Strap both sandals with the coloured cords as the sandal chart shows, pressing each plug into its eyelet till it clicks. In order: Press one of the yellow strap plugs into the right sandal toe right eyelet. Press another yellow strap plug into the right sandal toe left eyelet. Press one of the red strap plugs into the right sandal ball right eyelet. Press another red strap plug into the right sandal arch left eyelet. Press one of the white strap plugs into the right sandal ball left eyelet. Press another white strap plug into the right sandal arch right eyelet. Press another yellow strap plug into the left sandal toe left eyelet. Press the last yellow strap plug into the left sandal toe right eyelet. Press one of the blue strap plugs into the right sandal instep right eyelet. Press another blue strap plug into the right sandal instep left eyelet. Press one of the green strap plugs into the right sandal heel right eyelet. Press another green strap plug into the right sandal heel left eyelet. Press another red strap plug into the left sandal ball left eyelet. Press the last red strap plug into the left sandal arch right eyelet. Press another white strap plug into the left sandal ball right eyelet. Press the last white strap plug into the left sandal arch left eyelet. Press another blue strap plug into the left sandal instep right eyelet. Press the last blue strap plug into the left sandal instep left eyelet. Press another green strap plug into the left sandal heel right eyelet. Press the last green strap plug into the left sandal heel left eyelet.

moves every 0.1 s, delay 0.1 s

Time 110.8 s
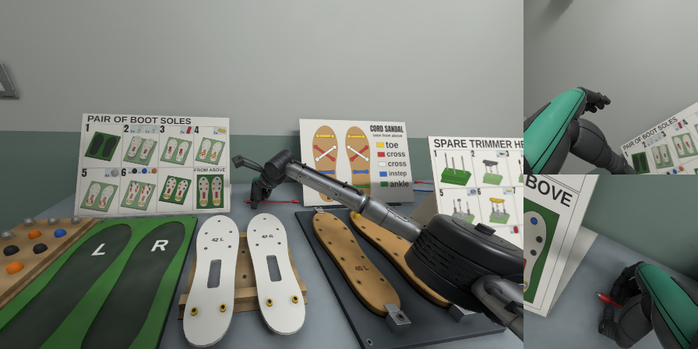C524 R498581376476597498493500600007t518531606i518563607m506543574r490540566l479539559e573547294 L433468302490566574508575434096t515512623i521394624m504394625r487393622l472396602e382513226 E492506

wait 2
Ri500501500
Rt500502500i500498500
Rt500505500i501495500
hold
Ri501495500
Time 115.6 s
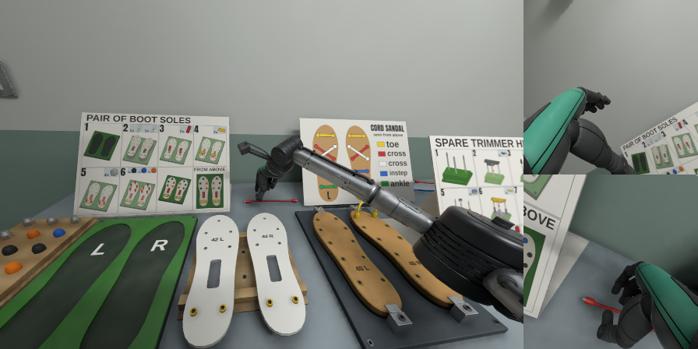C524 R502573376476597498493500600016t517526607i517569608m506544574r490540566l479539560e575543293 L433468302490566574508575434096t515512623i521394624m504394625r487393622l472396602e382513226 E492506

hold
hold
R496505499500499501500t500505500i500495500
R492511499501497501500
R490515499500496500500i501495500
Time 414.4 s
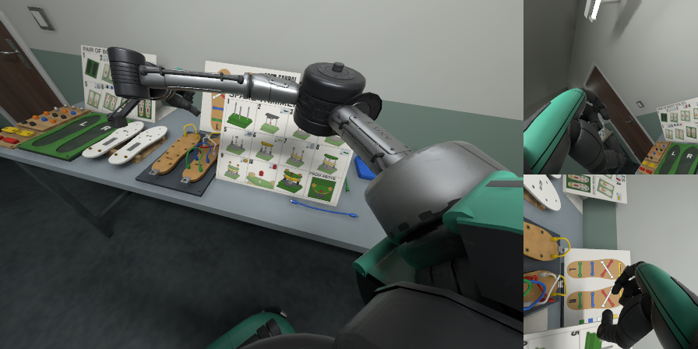C544 R459552377551571548450479584015t518526607i517568608m506543574r490540566l478540559e532526325 L399468293463566565533575443015t517475607i517432608m507457575r490460566l479461560e385524221 E470538

R520456516497510514500e511483500
R519460515497509512500
R514467512497507510500
R511476509498505507500
R506487504
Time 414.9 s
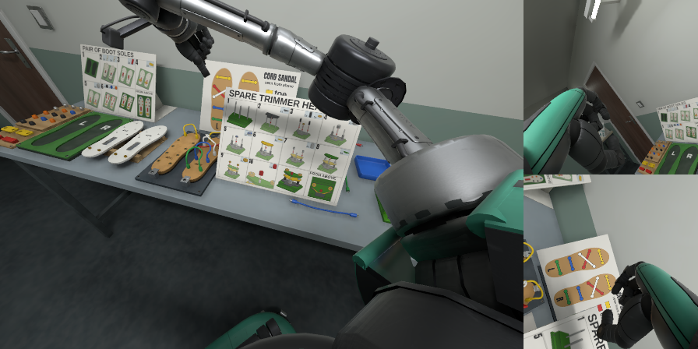C544 R468531384540584536469475592015t518526607i517568608m506543574r490540566l478540559e537518325 L399467293463566565533575443015t517475607i517432608m507457575r490460566l479461560e385524221 E470538

R502495501500501501500
hold
hold
R500500500
hold
B502496493
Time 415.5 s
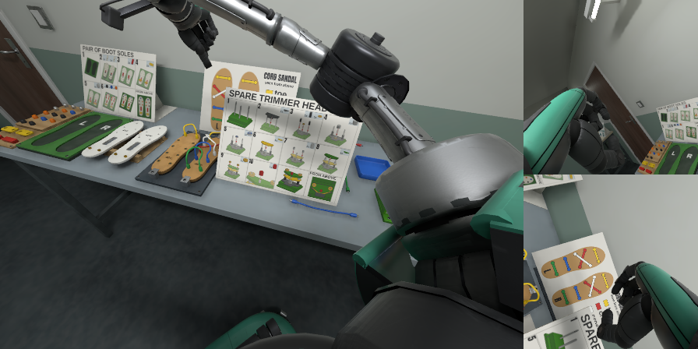C544 R470527385538586535473475593015t518526607i517568608m506543574r490540566l478540559e538517325 L399467293463566565533575443015t517475607i517432608m507457575r490460566l479461560e385524221 E470538

B505490479
B509483464
B512477450
B515470439
B516466430
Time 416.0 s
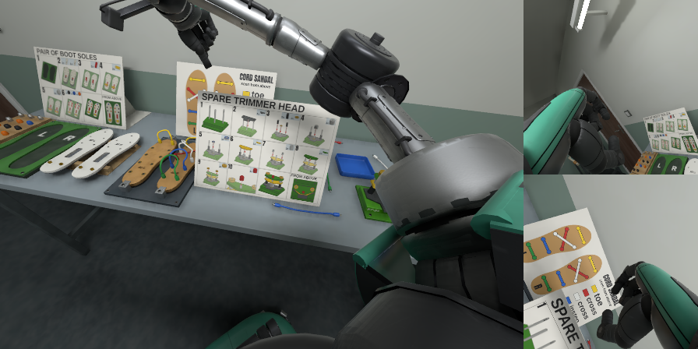C544 R470527385538586535473475593015t518526607i517568608m506543574r490540566l478540559e538517325 L399468293463566565533575443015t517475607i517432608m507457575r490460566l479461560e385524222 E470538

B517464425
B517464424
B517465426
B515467431
B514471440
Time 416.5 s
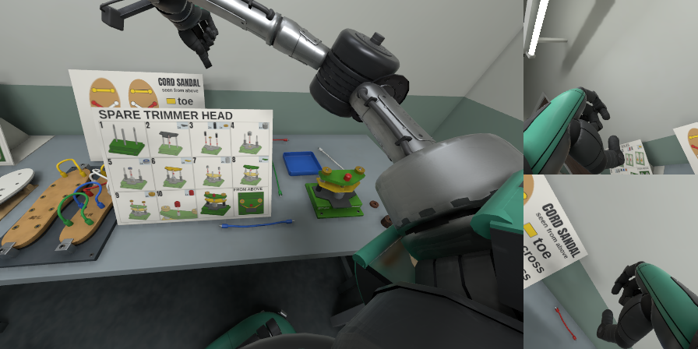C545 R470528385538586535473475593015t518526607i517568608m506543574r490540566l478540559e534517324 L399468293463566565533575442015t517475607i517432608m507457575r490460566l479461560e384524216 E470538

B511477452
B508484466
B504492482
hold
hold
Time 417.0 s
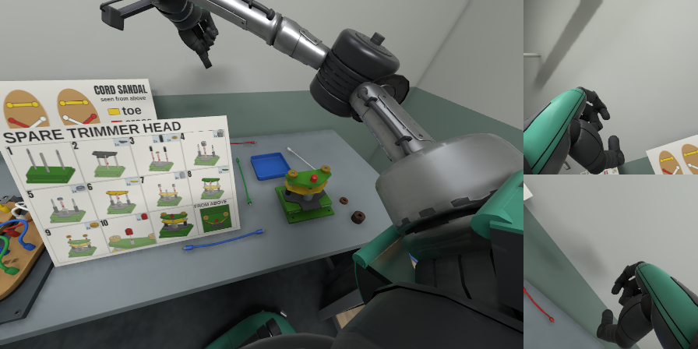C545 R470528385538586534473475593015t518526607i517568608m506543574r490540566l478540559e537517324 L399467293463566565532575442015t517475607i517432608m507457575r490460566l479461560e384524221 E470538

hold
hold
hold
hold
hold
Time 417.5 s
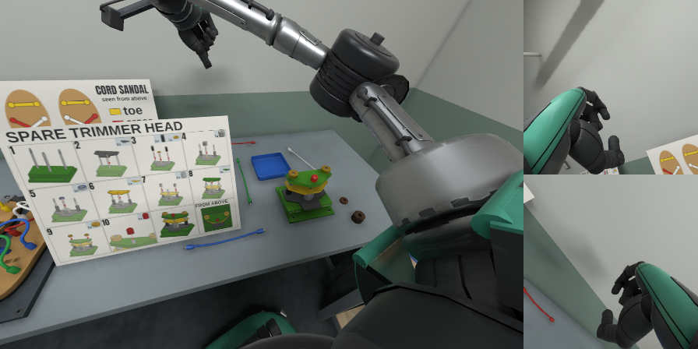C545 R470528385538586535473475593015t518526607i517568608m506543574r490540566l478540559e538517325 L399467293463566565533575443015t517475607i517432608m507457575r490460566l479461560e384524221 E470538

hold
hold
hold
R505511505499502503500
R510523510498505507500
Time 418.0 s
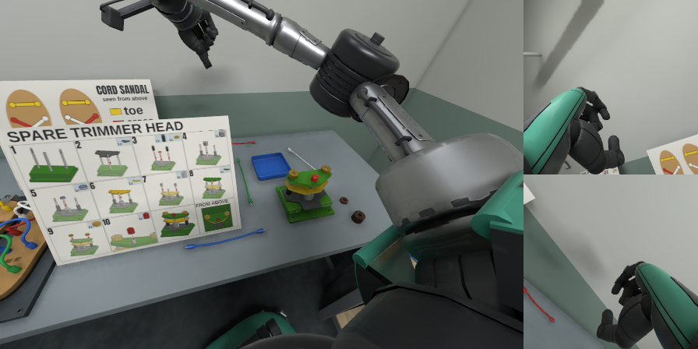C544 R470529386537586534474475593015t518526607i517568608m506543574r490540566l478540559e538518325 L399467293463566565533575443015t517475607i517432608m507457575r490460566l479461560e385524221 E470538

R516535516497507510500
R519542519497508512500
R521546520497509513500
R520545519497509513500e522522503
R520545519497509513500e521520502
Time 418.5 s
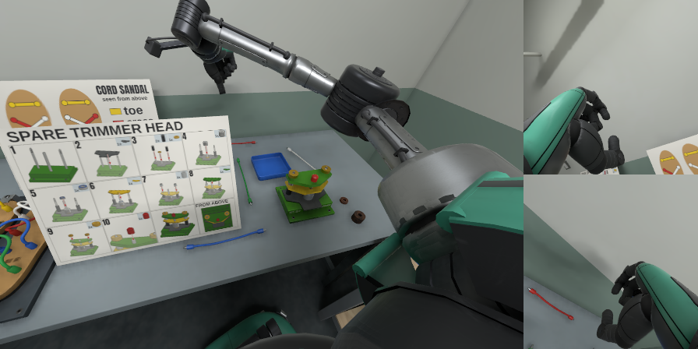C544 R478548394524594526491476597015t518526607i517568608m506543574r490540566l478540559e546527328 L399467293463566565533575443015t517475607i517432608m507457575r490460566l479461560e385524221 E470538

R520545519497509513500e521522500
R520547519496509513500e518523499
R520545520496509514500e517520498
R520546520497509514500e516520498
R521546519497509513500e514520497
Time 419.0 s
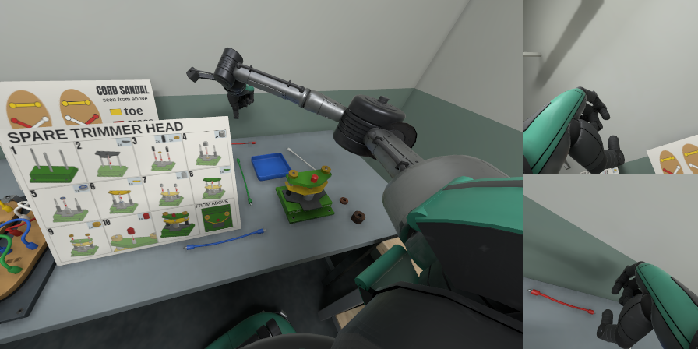C544 R488572404504598517512482598015t518526607i517568608m506543574r490540566l478540559e556538328 L399468293463566565533575443015t517475607i517432608m507457575r490460566l479461560e385524221 E470538

R520546518497509512500e512519496
R518545518498508512500e508516497
R514545516498506509500e503517497
R510541514499504506500
R505534510
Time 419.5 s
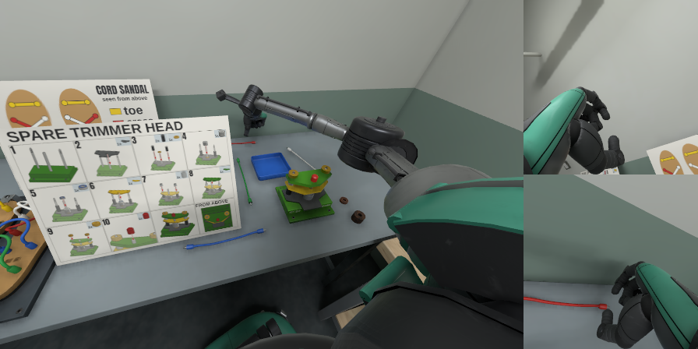C544 R496596412487598513527491596015t518526607i517568608m506543574r490540566l478540559e561547326 L399467293463566565533575443015t517475607i517432608m507457575r490460566l479461560e385524221 E470538

R502525507500501501500
R500513503
R500504501
hold
hold
hold
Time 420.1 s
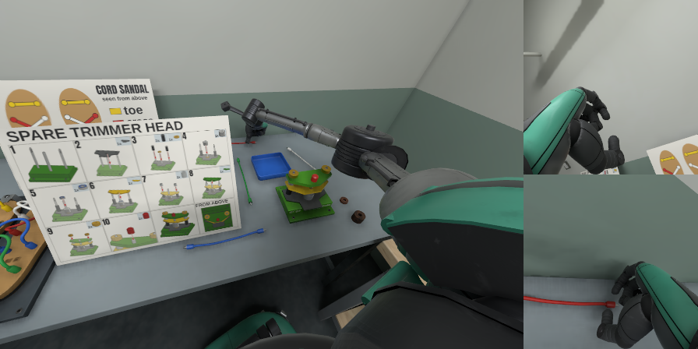C544 R496605415486598513529492595015t518526607i517568608m506543574r490540566l478540559e558552325 L399467293463566565533575443015t517475607i517432608m507457575r490460566l479461560e385524221 E470538

hold
R500506502t500505500i501495500
R501512504t500505498i501495498r500500499
R501515504t500502500i500498500r500501500
R501513504t500500499i500498499
R500509502t500505498i501493498m500500498r500500498l501500499
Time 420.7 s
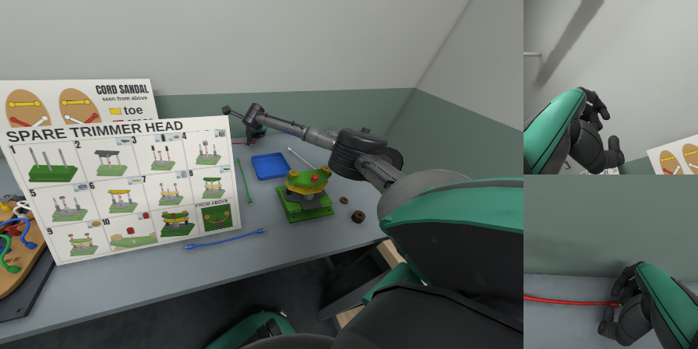C545 R497609417486598513529492595009t518530606i518564607m506543574r490540566l478540559e556553325 L399467293463566565533575443015t517475607i517432608m507457575r490460566l479461560e385524221 E470538

Rt500501500i500498500m500500501r500500501l501499501
Rt500503499i500496499m500500499r500500499l501500500
Rt500498501i500503502m500500501r500500501l500500501
Rt500499501i500502501
R500501501
R500502501
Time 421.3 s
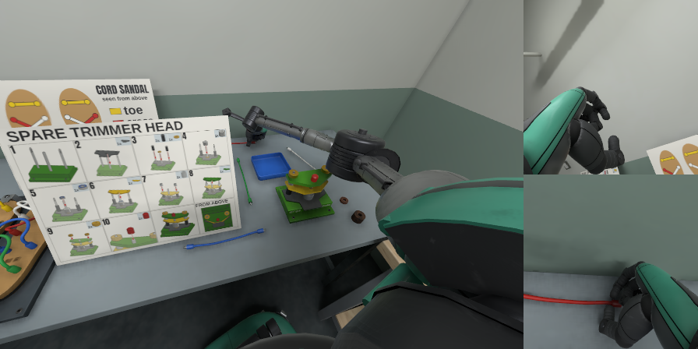C544 R497611417486598513529492595006t518532606i518562607m507543574r490540566l479539559e555554325 L399467293463566565533575443015t517475607i517432608m507457575r490460566l479461560e385524221 E470538

R500502500
R500502500
R500502501
R500502501
R501502501
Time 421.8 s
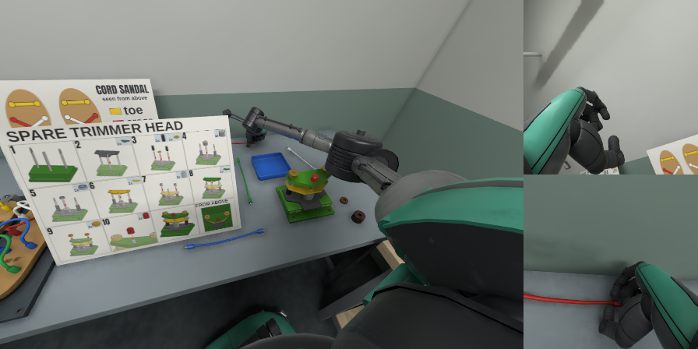C544 R497612417486598513529492595007t518531607i518563608m507543574r490540566l479539560e555555325 L399467293463566565533575443015t517475607i517432608m507457575r490460566l479461560e385524221 E470538

R501502500
R500502500
R500502500
R501503501
R500500500
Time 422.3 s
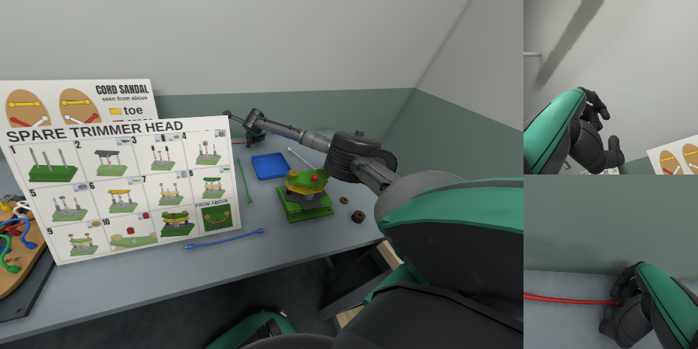C544 R497613418486598513529492595007t518531606i518563608m507543574r490540566l479539560e554555325 L399467293463566565533575443015t517475607i517432608m507457575r490460566l479461560e385524222 E470538

hold
hold
Rt500499500
hold
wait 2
R500500499501500500500
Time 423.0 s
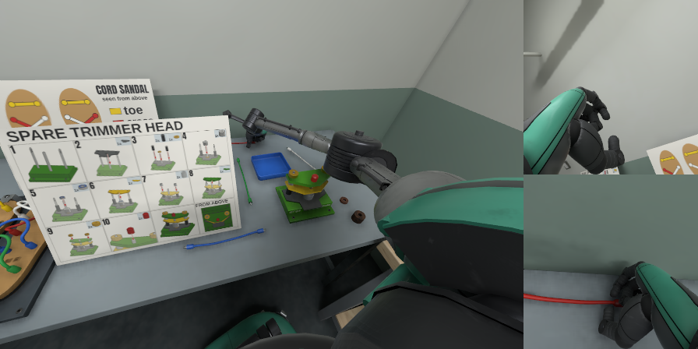C544 R497613418486598513529492595007t518531606i518563608m507543574r490540566l479539560e554555325 L399467293463566565533575443015t517475607i517432608m507457575r490460566l479461560e385524221 E470538

R500501499t500499501
Rt499499501
hold
Rt500502501i500497500
Rt500504500i500495500
hold
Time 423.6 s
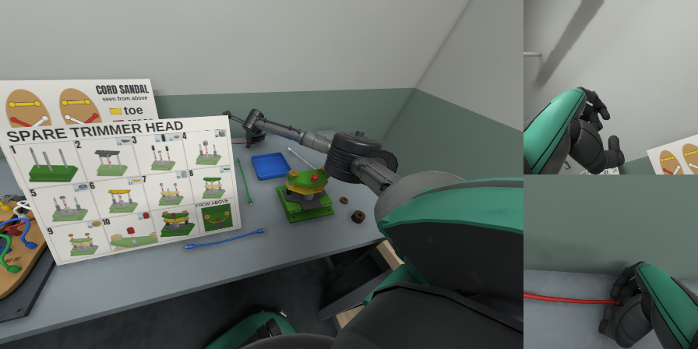C544 R497613417486598514529491595006t518532606i518561608m507543574r490540566l479539560e555555325 L399467293463566565533575443015t517475607i517432608m507457575r490460566l479461560e385524222 E470538

Rt500503500i501495500
Ri501495500
Rt500502501i501495500
Ri500495500
Rt499503500i500495499
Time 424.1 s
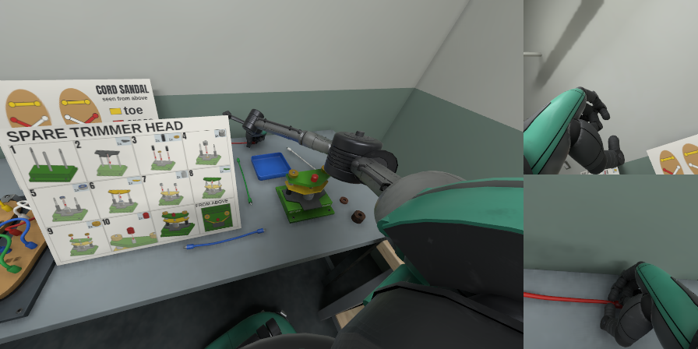C544 R497613417486598514529491595000t518536606i519554608m507543574r490540566l479539560e555555325 L399467293463566565533575443015t517475607i517432608m507457575r490460566l479461560e385524222 E470538

Ri501495499
Rt500504500i501495498
Rt500503498i501496497
Rt501511494i502489493m500500498r500500498l500500498
R500502501t502517489i504483488m500500497r500500497
